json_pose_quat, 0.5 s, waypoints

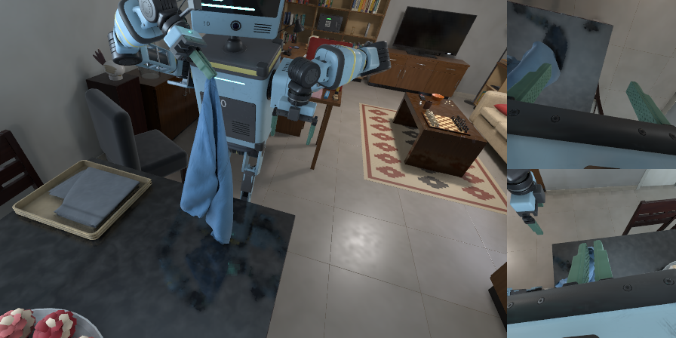R 488 110 1386, 15 77 -63, 97 1 25, 9. L 346 332 1186, 0 0 -100, 0 100 0, 110. Base. Camera 1115 421 1610, -77 -20 -60, -32 94 10
{"right": {"position": [0.488, 0.110, 1.386], "rotation": [0.216, -0.595, -0.677, -0.375], "gripper": 0.009}, "left": {"position": [0.346, 0.332, 1.186], "rotation": [0.000, -0.001, -1.000, 0.000], "gripper": 0.110}, "base": [0.000, 0.000, 0.000]}

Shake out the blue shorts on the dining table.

{"right": {"position": [0.491, 0.107, 1.390], "rotation": [0.202, -0.621, -0.653, -0.385], "gripper": 0.005}, "left": {"position": [0.351, 0.329, 1.178], "rotation": [0.030, 0.063, -0.996, 0.047], "gripper": 0.080}}
